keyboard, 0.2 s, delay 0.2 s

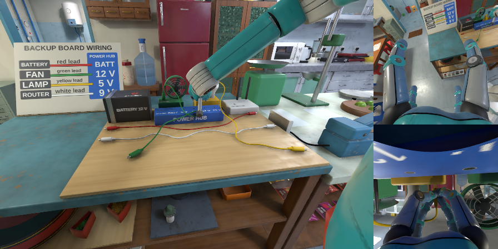R 52 186 620, 4 45 89, -67 -65 36, 3, tips 0 -4 121, 9 0 124, 0 13 122, -14 0 121. L -448 -161 -156, -15 50 85, 82 -42 39, 126, tips 0 73 123, 73 0 123, 0 -73 123, -73 0 123. Base. Head -44 28. Camera 269, 0 47 88, 100 0 0

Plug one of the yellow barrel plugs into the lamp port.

R> x3
